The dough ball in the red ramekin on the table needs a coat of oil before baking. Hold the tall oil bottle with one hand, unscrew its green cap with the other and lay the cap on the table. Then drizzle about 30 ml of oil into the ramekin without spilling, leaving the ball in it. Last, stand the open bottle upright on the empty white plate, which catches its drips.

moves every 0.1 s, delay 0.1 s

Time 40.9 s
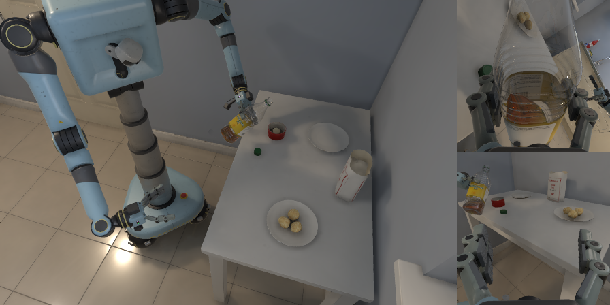C549 R448730383590502544544498410104e364688418 L524732490519524405446421470075e487653582

L503508501495500515500
L503509501496500516500
L503509501496500516500
L502510501496499516500
L500511500496499516500
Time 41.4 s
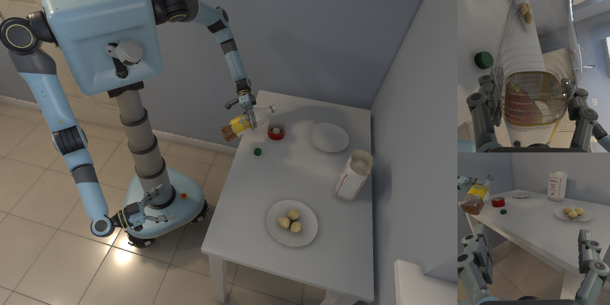C549 R448730383590502544544498410104e364688418 L526737491512520403469408477075e484661578

L499511500496500516500
L499510500496500515500
L499509500496500514500
L499506500497499512500
L499505500497500510500
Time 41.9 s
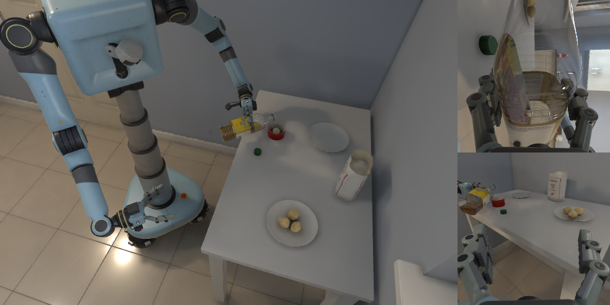C549 R448730383590502544544498410104e364688418 L526742491508515401493401484075e481669573

L499503500498500508500
L500502500498500506500
L500501500499499504500
L500500500499500503500
hold
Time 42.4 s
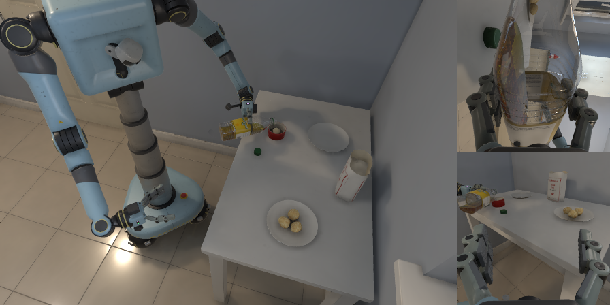C549 R448730383590502544544498410104e364688418 L525744491507513401504401487075e481671570

hold
L500500500
hold
hold
hold
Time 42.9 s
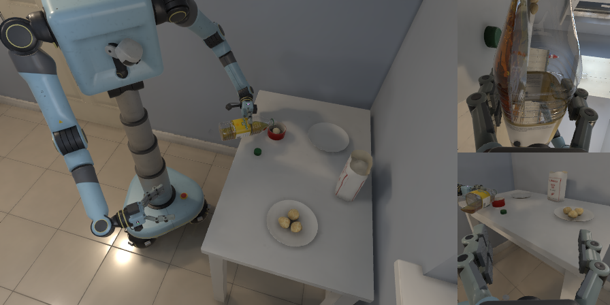C549 R448730383590502544544498410104e364688418 L526744491506513401505401488075e481672570

hold
hold
hold
hold
hold
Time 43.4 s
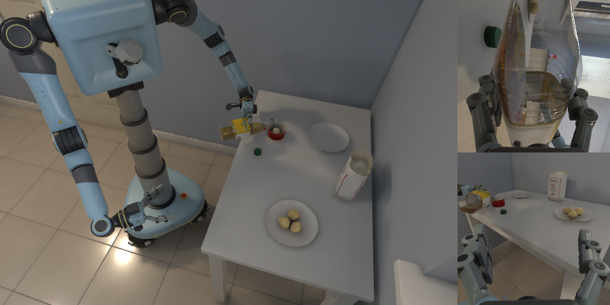C549 R448730383590502544544498410104e364688418 L526744491506513401505401488075e481672570

hold
hold
hold
hold
hold
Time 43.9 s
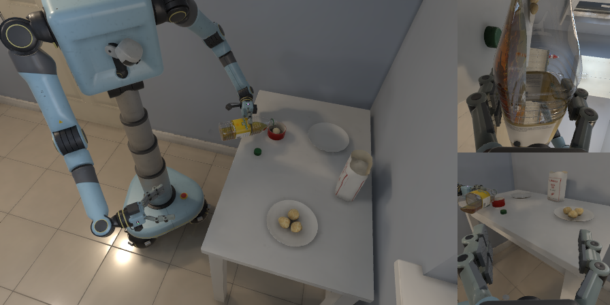C549 R448730383590502544544498410104e364688418 L526744491506513401505401488075e481672570

hold
hold
hold
hold
hold
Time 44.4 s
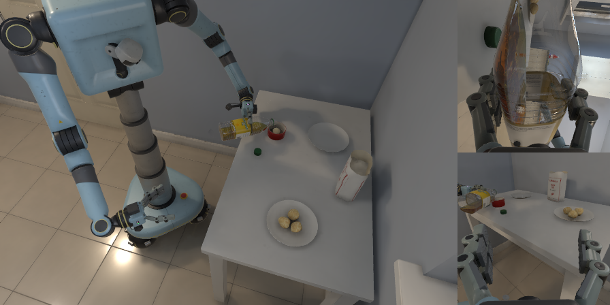C549 R448730383590502544544498410104e364688418 L526744491506513401505401488075e481672570

hold
hold
hold
L500499500500500501500
L500499500499500502500
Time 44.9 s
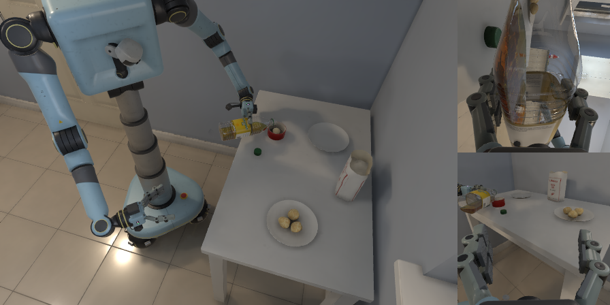C549 R448730383590502544544498410104e364688418 L526744491506513401505401488075e481671570

L500498500499500503500
L500499500499500503500
L500498500499500503500
hold
hold
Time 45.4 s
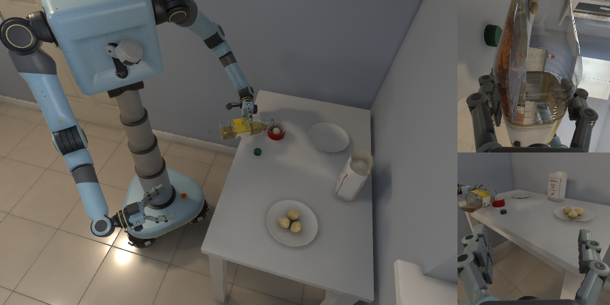C549 R448730383590502544544498410104e364688418 L526744491506512401510401489075e481672570

L500499500500500501500
hold
hold
hold
hold
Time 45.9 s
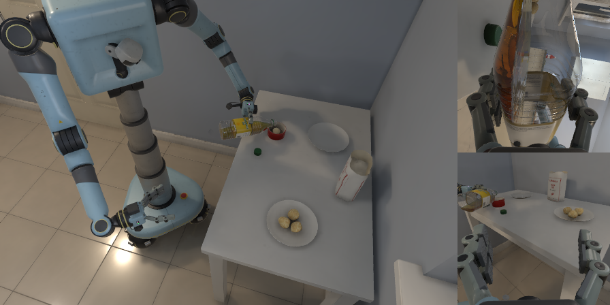C549 R448730383590502544544498410104e364688418 L526743491505512401510401489075e481672570

hold
hold
hold
hold
hold
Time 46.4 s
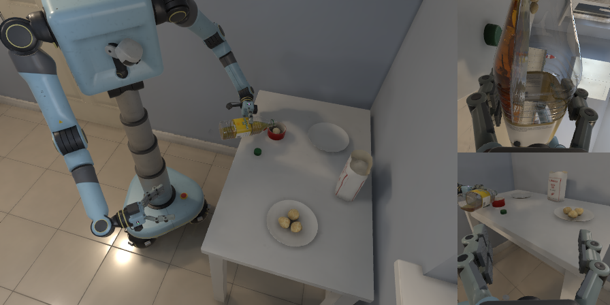C549 R448730383590502544544498410104e364688418 L526743491505512401510401489075e481672570

hold
hold
hold
hold
hold
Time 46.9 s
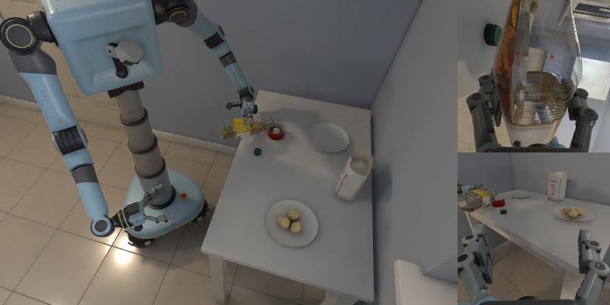C549 R448730383590502544544498410104e364688418 L526743491505512401510401489075e481672570

hold
hold
hold
hold
hold
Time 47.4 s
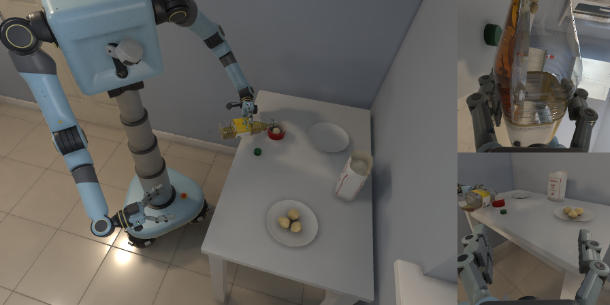C549 R448730383590502544544498410104e364688418 L526743491505512401510401489075e481672570

hold
hold
hold
hold
L500498500500500501500
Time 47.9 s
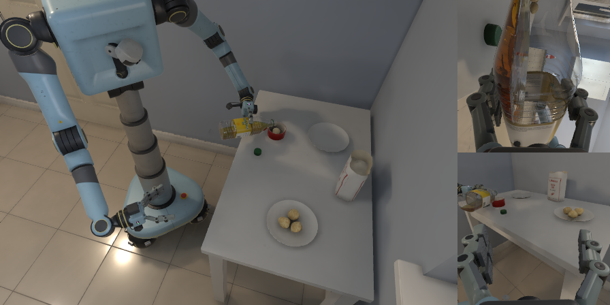C549 R448730383590502544544498410104e364688418 L526743491505512401510401489075e481672570

hold
L500498501499500501500
L499498501499500501500
hold
L500499500
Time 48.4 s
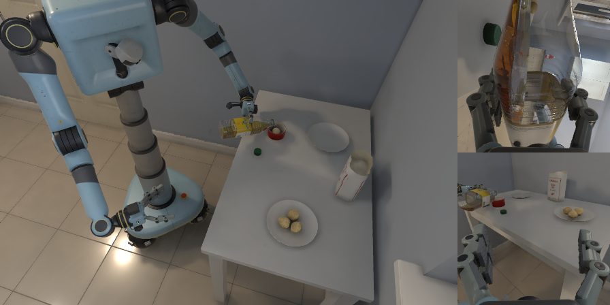C549 R448730383590502544544498410104e364688418 L526743491505511401512401490075e481672570

hold
hold
hold
hold
hold
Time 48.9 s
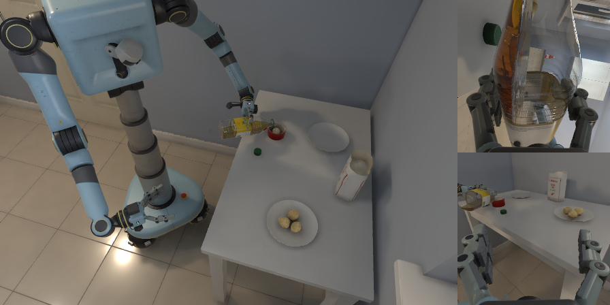C549 R448730383590502544544498410104e364688418 L526743491505511401512401490075e481672570

hold
hold
hold
hold
hold
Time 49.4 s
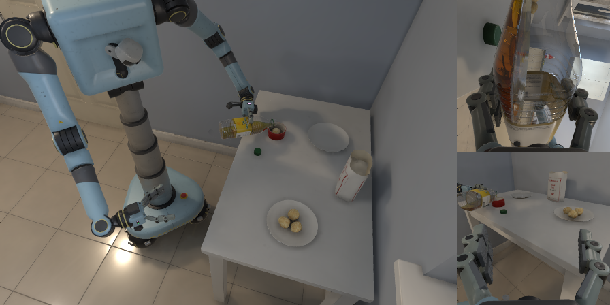C549 R448730383590502544544498410104e364688418 L526743491505511401512401490075e481672570

hold
hold
hold
hold
hold
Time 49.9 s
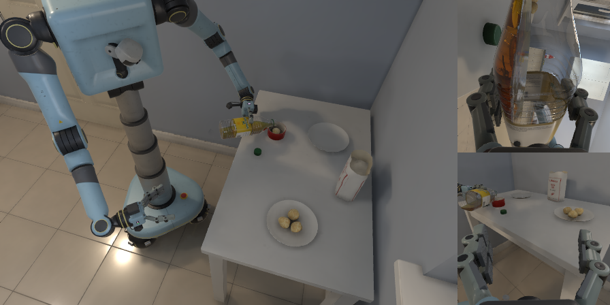C549 R448730383590502544544498410104e364688418 L526743491505511401512401490075e481672570

hold
hold
hold
hold
hold
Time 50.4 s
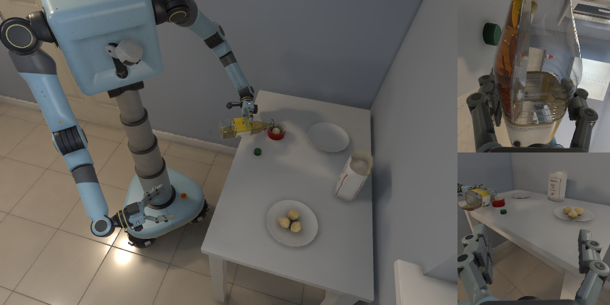C549 R448730383590502544544498410104e364688418 L526743491505511401512401490075e481672570

hold
hold
L499500500500500499500
L499500500501500498500
L499500500501500497500
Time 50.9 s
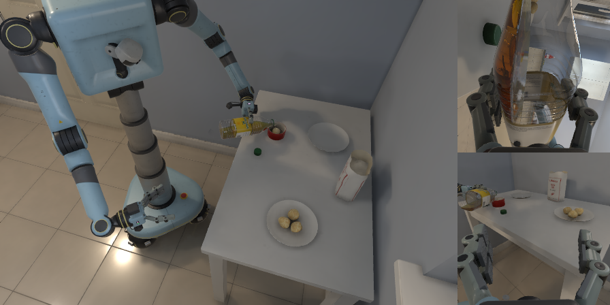C549 R448730383590502544544498410104e364688418 L526743491505511401511401489075e481672570

L499500500501500496500
L499500500501500496500
L499500500501500497500
hold
hold
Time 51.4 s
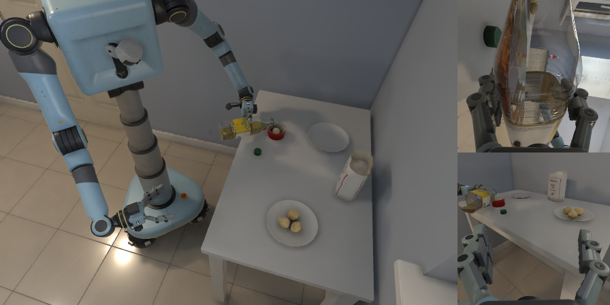C549 R448730383590502544544498410104e364688418 L525744491506513401505401487075e481671570

hold
hold
hold
hold
hold
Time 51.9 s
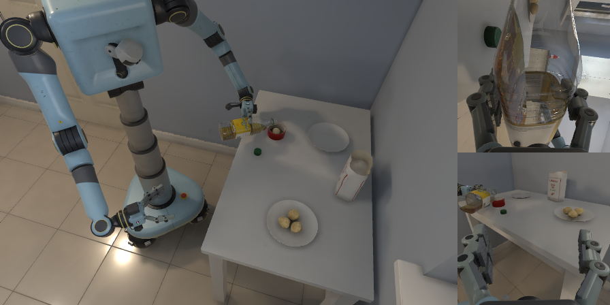C549 R448730383590502544544498410104e364688418 L525744491506513401505401487075e481671570

hold
hold
hold
hold
hold
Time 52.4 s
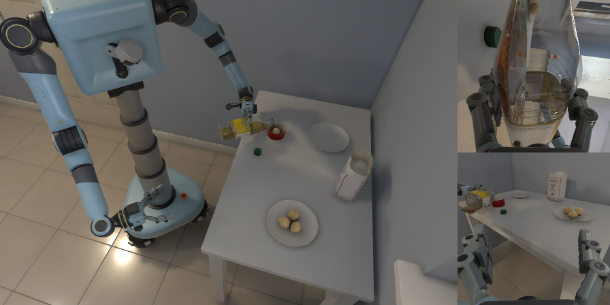C549 R448730383590502544544498410104e364688418 L525744491506513401505401487075e481671570

hold
hold
hold
hold
hold
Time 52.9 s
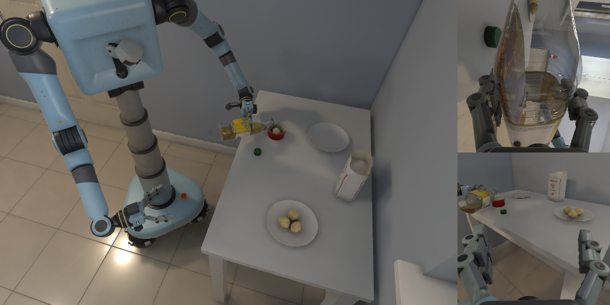C549 R448730383590502544544498410104e364688418 L525744491506513401505401487075e481671570

hold
hold
hold
hold
hold
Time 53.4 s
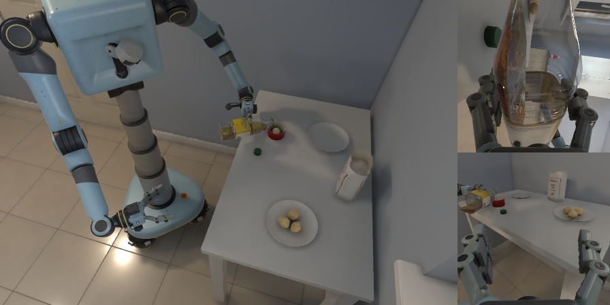C549 R448730383590502544544498410104e364688418 L525744491506513401505401487075e481671570

hold
hold
hold
hold
hold
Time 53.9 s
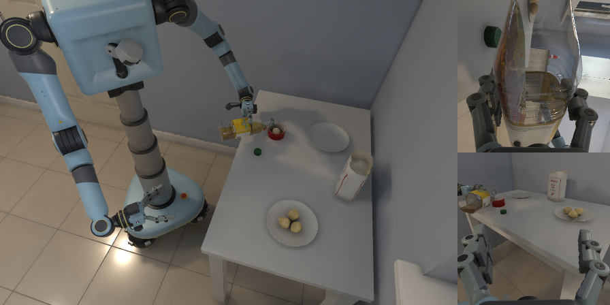C549 R448730383590502544544498410104e364688418 L525744491506513401505401487075e481671570

hold
hold
hold
hold
hold
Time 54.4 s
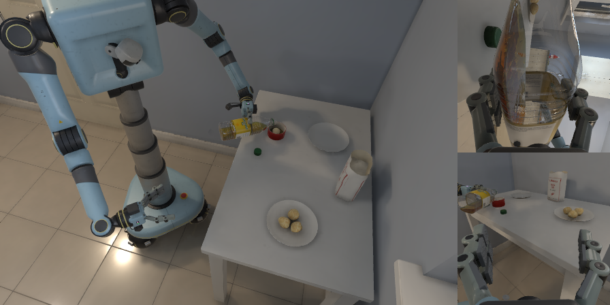C549 R448730383590502544544498410104e364688418 L525744491506513401505401487075e481671570

hold
hold
hold
hold
hold
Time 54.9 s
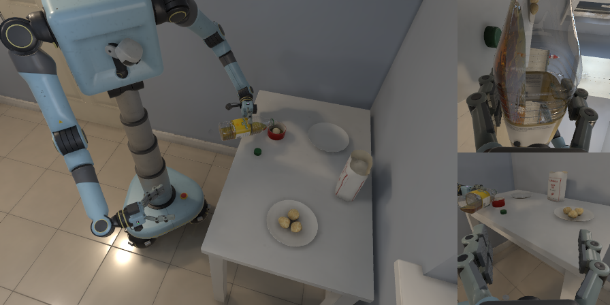C549 R448730383590502544544498410104e364688418 L525744491506513401505401487075e481671570

hold
hold
hold
hold
L500499500499500501500
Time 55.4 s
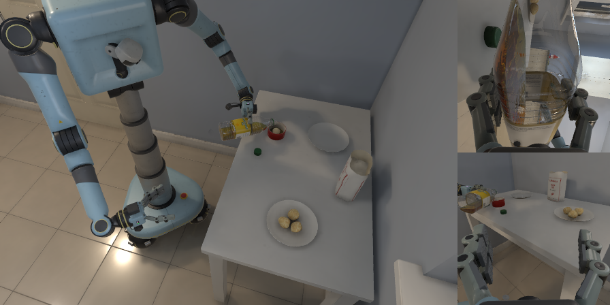C549 R448730383590502544544498410104e364688418 L525744491506513401505401487075e481671570

L500499500499500502500
L500498500
L500498500499500503500
L500498500499500503500
L500498500499500503500
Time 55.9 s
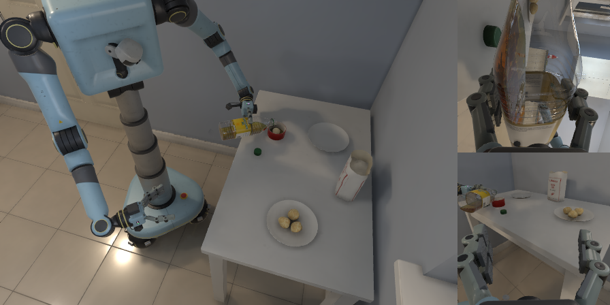C549 R448730383590502544544498410104e364688418 L526743491506512401508401489075e481672570

L500497500499500502500
L500497500499500503500
hold
L500499500500500502500
L500499500
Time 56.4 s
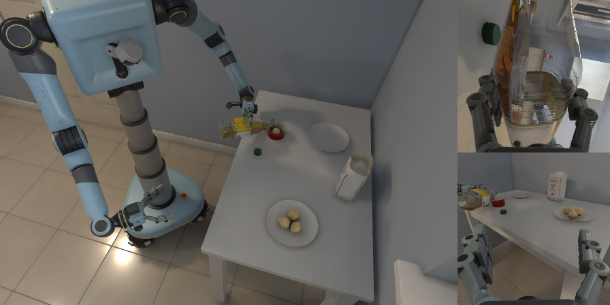C549 R448730383590502544544498410104e364688418 L526743491505511401512401490075e481671570

L500499500500500501500
hold
hold
hold
hold
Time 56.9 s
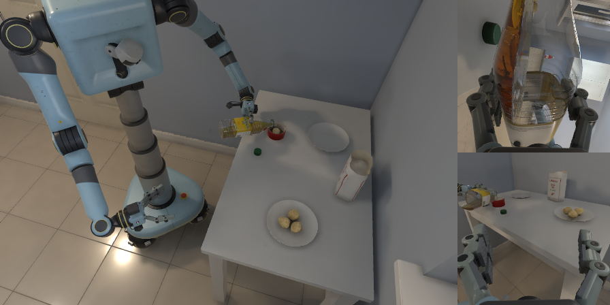C549 R448730383590502544544498410104e364688418 L526743491505511401513401490075e481671570

hold
hold
hold
hold
hold
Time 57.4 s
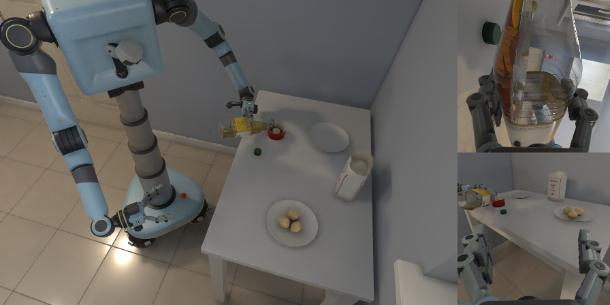C549 R448730383590502544544498410104e364688418 L526743491505511401513401490075e481671570

hold
hold
hold
hold
hold
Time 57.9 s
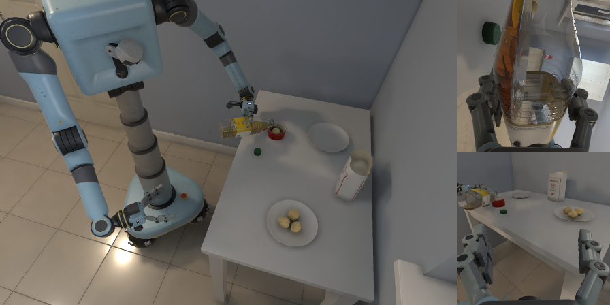C549 R448730383590502544544498410104e364688418 L526743491505511401513401490075e481671570

hold
hold
hold
hold
hold
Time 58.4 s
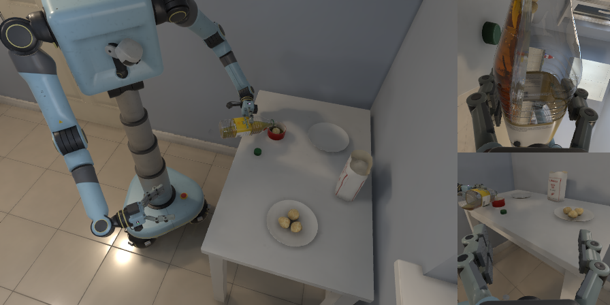C549 R448730383590502544544498410104e364688418 L526743491505511401513401490075e481671570

hold
hold
hold
hold
hold
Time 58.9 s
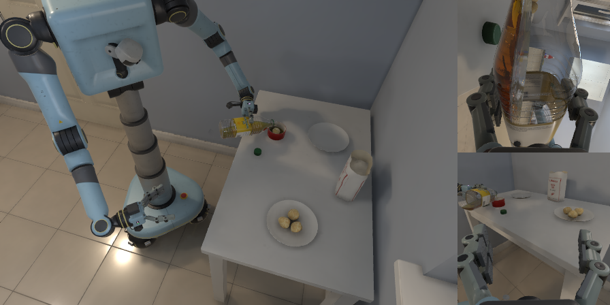C549 R448730383590502544544498410104e364688418 L526743491505511401513401490075e481671570

hold
hold
hold
hold
L500499500500500499500
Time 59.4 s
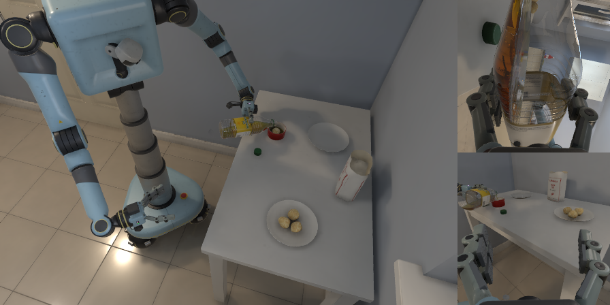C549 R448730383590502544544498410104e364688418 L526743491505511401513401490075e481671570

L500500500500500497500
L499501500501500496500
L499502500501500495500
L499501500501500496500
L499501501501500497500
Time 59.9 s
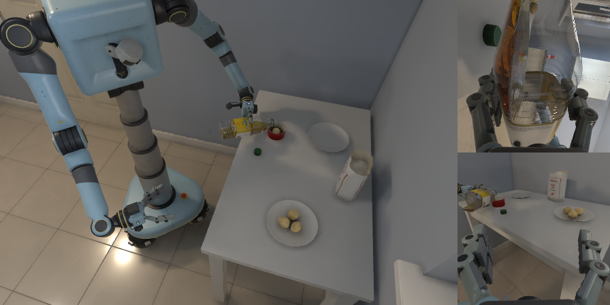C549 R448730383590502544544498410104e364688418 L526743491506512401507401489075e481672570

L499500500501500498500
hold
hold
hold
hold
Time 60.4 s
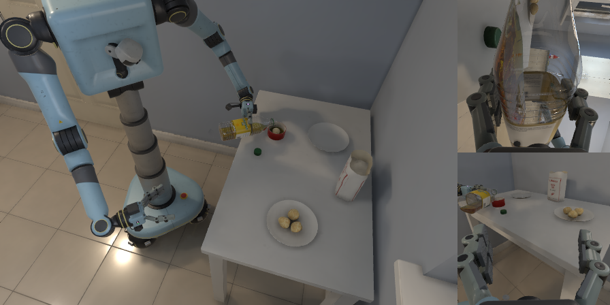C549 R448730383590502544544498410104e364688418 L526744490506513401505401487075e481671570

hold
hold
hold
hold
hold
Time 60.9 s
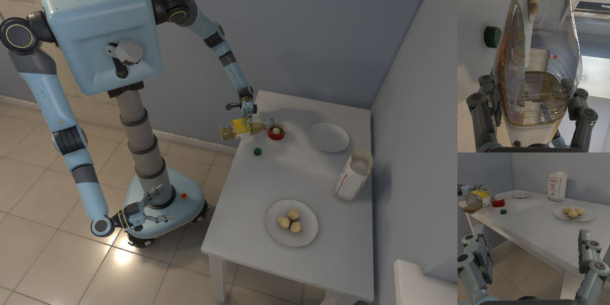C549 R448730383590502544544498410104e364688418 L526744491506513401505401487075e481671570

hold
hold
hold
hold
hold
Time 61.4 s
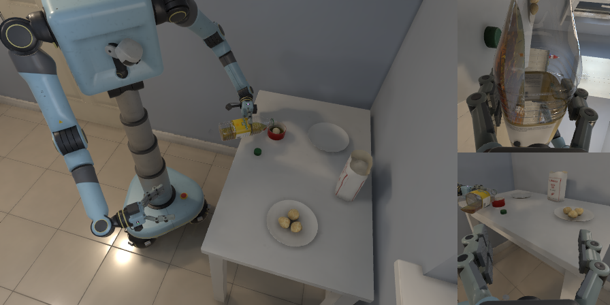C549 R448730383590502544544498410104e364688418 L526744491506513401505401487075e481671570

hold
hold
hold
hold
hold
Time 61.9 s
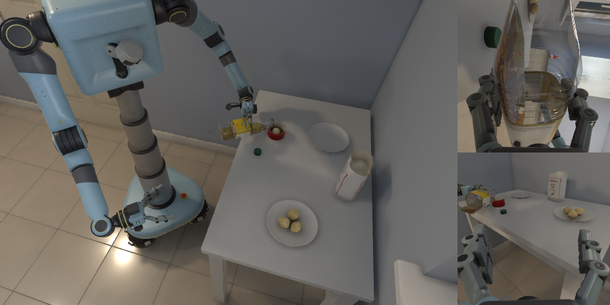C549 R448730383590502544544498410104e364688418 L526744491506513401505401487075e481671570

L500498501500500498500
L499496501501500495500
L499493500503500491500
L500491500504500487500
L500488501504500483500
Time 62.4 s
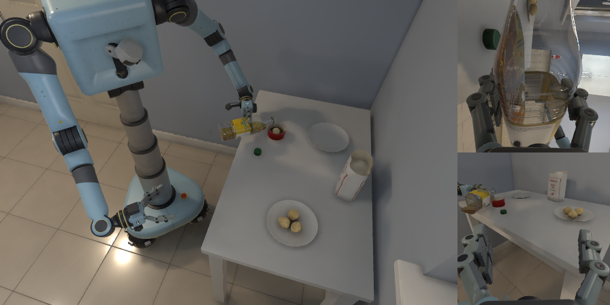C549 R448730383590502544544498410104e364688418 L525742491508515401496401484075e481668573

L501486501504500481500
L502485500505500482500
L505484499505500483500
L515483498504498484500
L527482497504496486500
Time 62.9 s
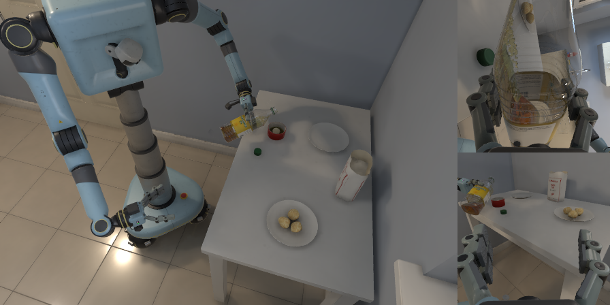C549 R448730383590502544544498410104e364688418 L527736491514521403466409475075e486657579

L541481495503493488500
L550482494503491489500
L555482492503490488500
L556484491504488487500
L555486491505487487500
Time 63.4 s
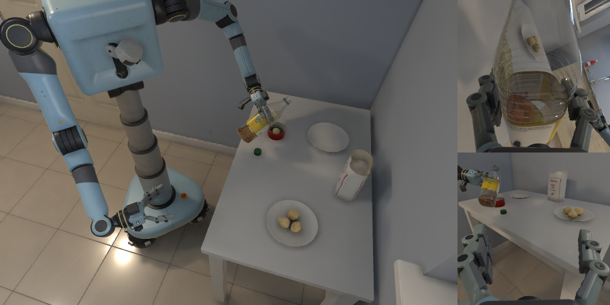C549 R448730383590502544544498410104e364688418 L549727488532523408450421463075e498650576

L553489492506486487500
L551491495507487487500
L550493497508487487500
L549493499508487487500
L549492501509487487500
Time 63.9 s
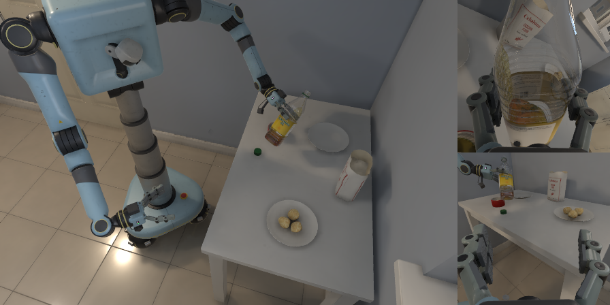C549 R448730383590502544544498410104e364688418 L575722485556523421444440443075e502653570

L549490504509487488500
L550489506510487488500
L550488507511487488500
L549488508511487489500
L547490509511487490500
